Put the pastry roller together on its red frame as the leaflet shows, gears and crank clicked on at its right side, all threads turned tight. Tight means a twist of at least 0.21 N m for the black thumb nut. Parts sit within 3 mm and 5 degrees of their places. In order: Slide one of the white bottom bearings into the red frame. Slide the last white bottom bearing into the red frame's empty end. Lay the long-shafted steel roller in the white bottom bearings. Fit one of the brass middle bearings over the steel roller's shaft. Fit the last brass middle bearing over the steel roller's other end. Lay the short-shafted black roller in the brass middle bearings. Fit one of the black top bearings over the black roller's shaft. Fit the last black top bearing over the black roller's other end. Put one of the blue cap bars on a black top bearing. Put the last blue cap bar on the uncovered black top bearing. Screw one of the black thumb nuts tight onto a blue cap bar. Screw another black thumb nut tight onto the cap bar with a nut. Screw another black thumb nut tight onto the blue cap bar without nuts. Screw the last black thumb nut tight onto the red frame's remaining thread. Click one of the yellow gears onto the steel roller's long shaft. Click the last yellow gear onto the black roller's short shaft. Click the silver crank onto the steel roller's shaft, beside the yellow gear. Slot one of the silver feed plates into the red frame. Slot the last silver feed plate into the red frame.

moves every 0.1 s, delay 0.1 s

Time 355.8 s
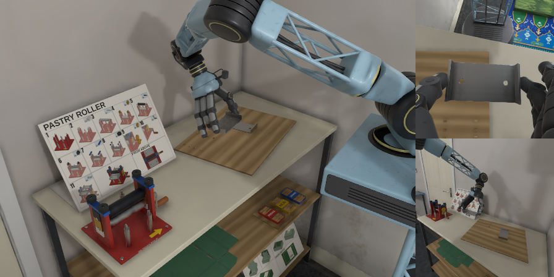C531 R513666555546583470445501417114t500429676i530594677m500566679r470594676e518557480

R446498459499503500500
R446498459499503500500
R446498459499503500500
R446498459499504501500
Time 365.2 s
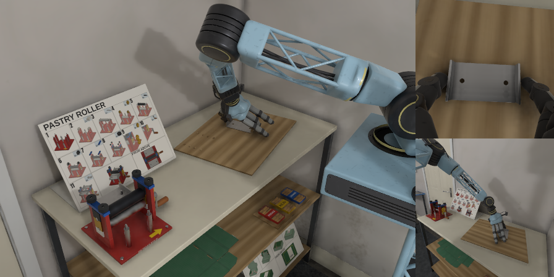C531 R537706621526583549588500453123t500426676i530625657m500573678r470624657e512575498

R500502500t500502500m500496500
R500503500t500503500m500495500
Rt500503500m500495500
Rt500499500m500499500
R500502500t500506501i500497502m500490501r500497502
Rt500512501i500493506m500479501r500493506
R500501500t500517502i500493506m500472501r500493506
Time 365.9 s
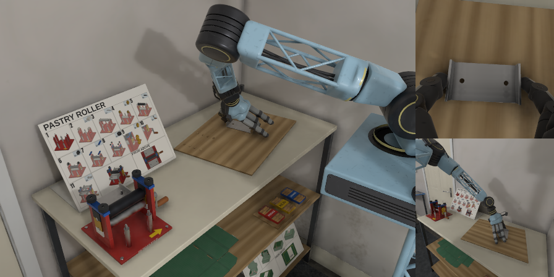C531 R537706621526583549588500453117t500428676i530623658m500568678r470622659e512576498

R500493500i500492506m500474501r500492506
R500483500t500519501i500492506m500473500r500492506
R501479500i500492506r500492506
R501482500i500492505r500492505
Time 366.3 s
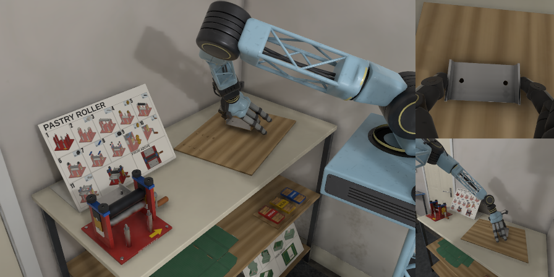C531 R537702621526583549588501453114t500429676i530613666m500566678r470613666e513573497

R500490501t500518501i500492505r500492505
Ri500492505r500492505
R500500500i500492505r500492504
Ri500493504
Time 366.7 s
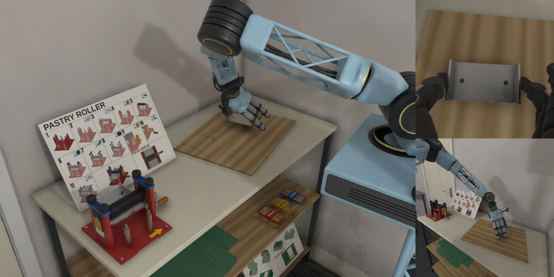C531 R537698621526583549588500453114t500429676i530604672m500566678r470604672e513570495

R500500498
R497499490500498500500r500495502
R495497479500496500500
R492494464501492500500
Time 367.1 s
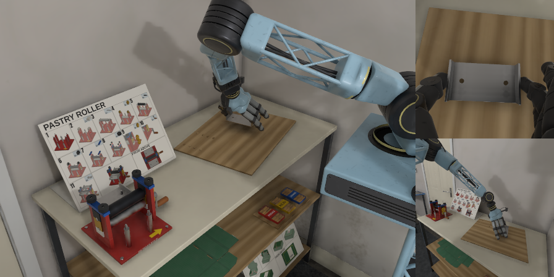C531 R536697618525583550589500454114t500429676i530598675m500566678r470597675e514569494

R490491451500490500500
R486489442500488500500
R485489438500487500500
R486489436500487499500
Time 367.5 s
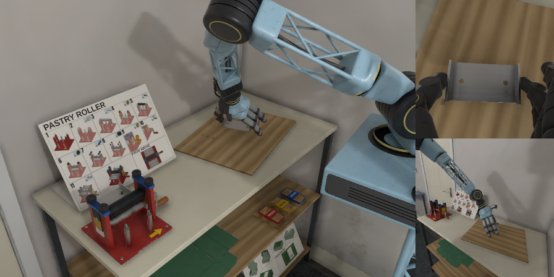C531 R531693598517583554595501469114t500429676i530598675m500566678r470595676e517557480

R486489436500487499500
R485489436500487500500
R485489437499487500500
R486489437499487500500
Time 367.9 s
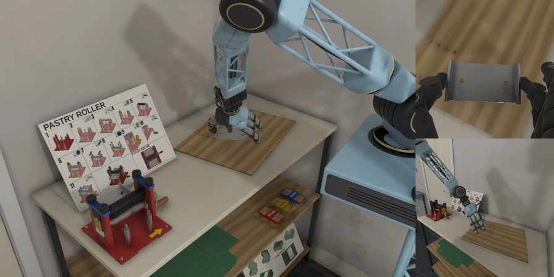C531 R524688571506582556599501488114t500429676i530598675m500566678r470595676e525544460

R486489437500487500500
R486490439500488500500
R487490442499488500500
R487491444499488500500
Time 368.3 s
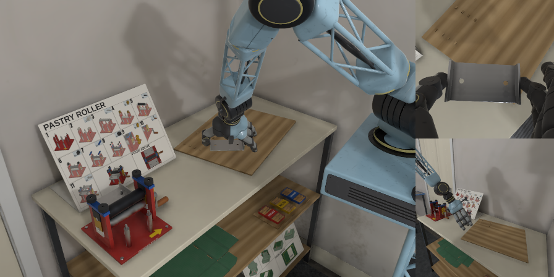C531 R517683544496583556600501506114t500429676i530598675m500566678r470595676e537536439

R487491445500489500500
R487491445500489499500
R487490445500489500500e538493458
R487491446500488500500e539492463
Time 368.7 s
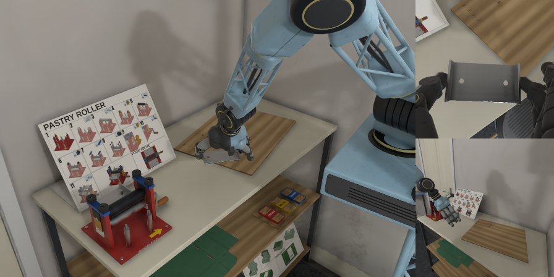C531 R511678521487583554597500523114t500429676i530598675m500566678r470595676e550533419

R485491445500488500500e539496462
R481493442500487500500e539500462
R475495442500487500500e535503467
R469497445500487500500e527506472
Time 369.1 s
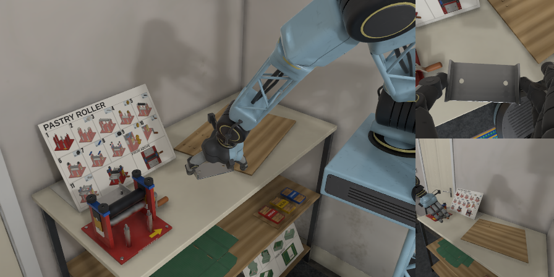C531 R504675496477583551591500540114t500429676i530598675m500566678r470595676e566531403

R462500448500486500500e517508479
R457504451499486500500e508509485
R452507456499487500500e498512491
R449509460500488501500e490512496
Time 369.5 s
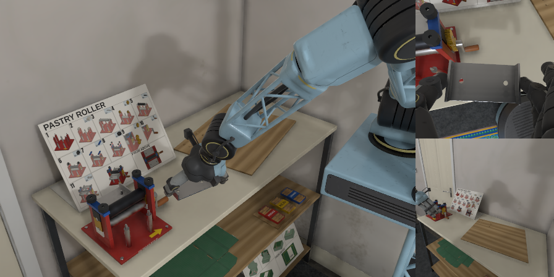C531 R487675475468583546582500557114t500429676i530598675m500566678r470595676e573536393

R447511463500488501500e485515497
R447512465499488501500e483517497
R452514474499490500500e479517501
R460516484500492501500e477513507
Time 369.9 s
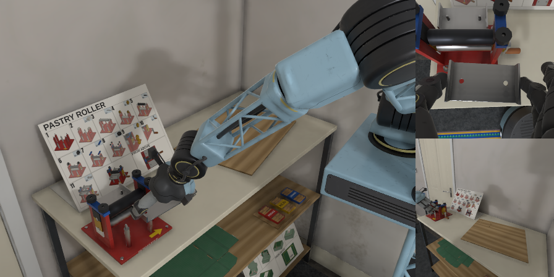C531 R465679459461583540572500570114t500429676i530598675m500566678r470595676e568544389

R474516496
R486513503
R495507505
R499503503
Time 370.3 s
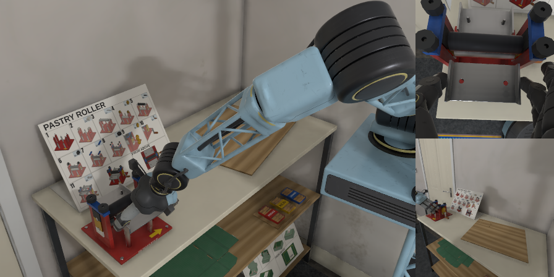C531 R454685457458582539568500573114t500429676i530598675m500566678r470595676e560551390

hold
hold
hold
hold
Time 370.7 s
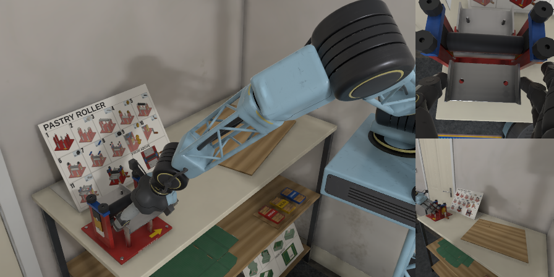C531 R455685458458582538568500573114t500429676i530598675m500566678r470595676e559550391

R497500503500500499500
R494500504
R495503504500500499500
R499507501
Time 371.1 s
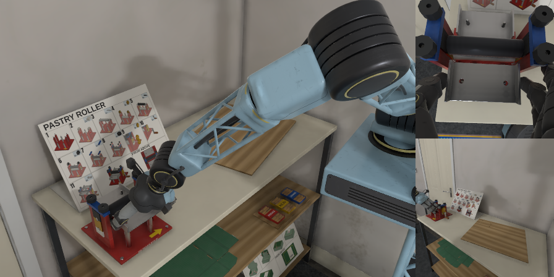C531 R453685459459583538568499573114t500429676i530598675m500566678r470595676e558551392

R500508500
R500507500
R500505500
hold
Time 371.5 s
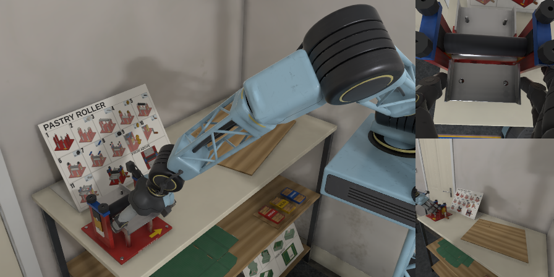C531 R453688459459583539568499573114t500429676i530598675m500566678r470595676e556552392

hold
hold
R500504501t500509501m500487501
R500508500t500501500m500500501
R500507500t500499500m500501500
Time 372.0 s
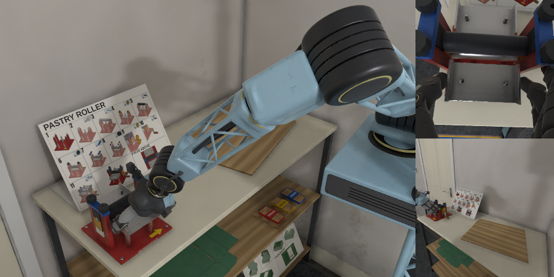C531 R453689459459583538568499573115t500429676i530598675m500567678r470595676e556553392

hold
Rt500499500m500499500
Rt500499500m500501500
R501500500t500498501
R504492498
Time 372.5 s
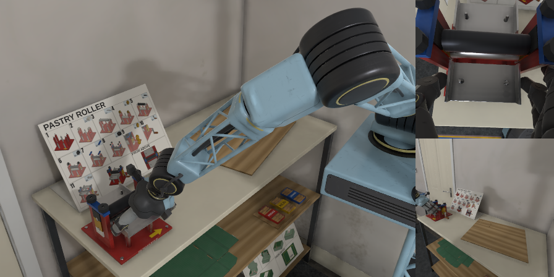C531 R453690459459583538568499573119t500427676i530598675m500569678r470595676e555554392

R506483495i500502499m500501500r500502499
R508476493t500498500i500514492m500505500r500515492
R508475494t500497500i500520487r500517491
R505478496i500519487r500516490
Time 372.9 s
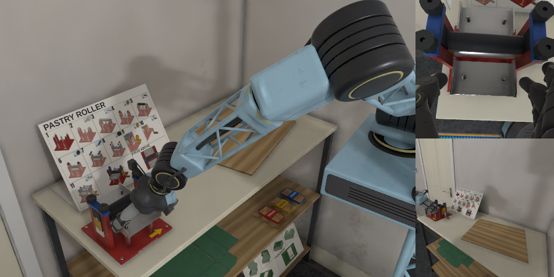C531 R455683457459583538568499574123t500425676i530602673m500571679r470599674e560550391

R502479497t500499500i500512491r500515489
R501472499i500508494r500513490
R501461500i500504496
R501455500t500501499r500505496
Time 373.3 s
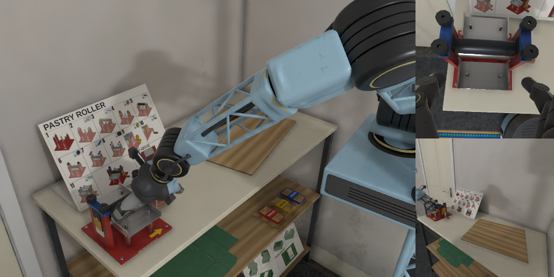C531 R456673456459583538568499574129t500422677i530622660m500574679r470619661e567544390

R500456500i500503497
R499466500
R500479501e510490502
R500491501i500505496e505495502
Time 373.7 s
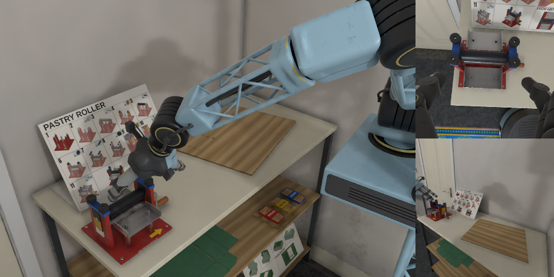C531 R457655455459583538568500574128t500423676i530621661m500574679r470624657e575537390

Re502498501
Ri500503497
hold
R500501500
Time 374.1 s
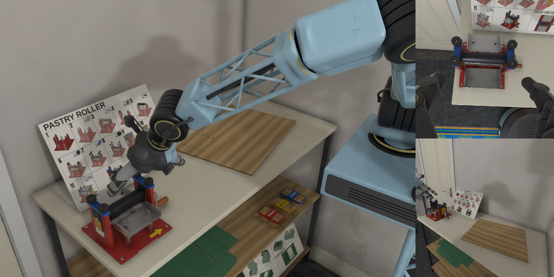C531 R457652456459583538568499574128t500423676i530625657m500574679r470624657e576536391

hold
hold
hold
hold
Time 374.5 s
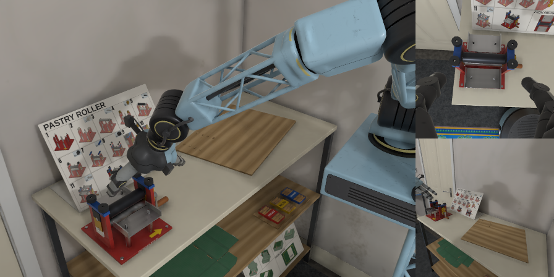C531 R456652456459583538568499574128t500423676i530625657m500574679r470624657e576536391

hold
hold
hold
hold
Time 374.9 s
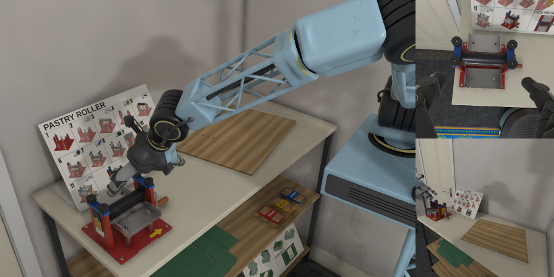C531 R456652456459583538568499574128t500423676i530625657m500574679r470624657e576536391

done
